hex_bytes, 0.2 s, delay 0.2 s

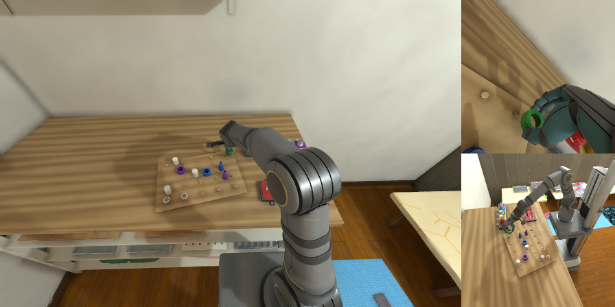R -6 530 532, 0 100 0, 3 0 100, 26, tips 12 20 104, 21 58 105, 5 59 105. Base. Camera 583, 0 72 70, 100 0 0

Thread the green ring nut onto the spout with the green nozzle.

66084671D8027FE64ADB8800800800800800800800800800800800800
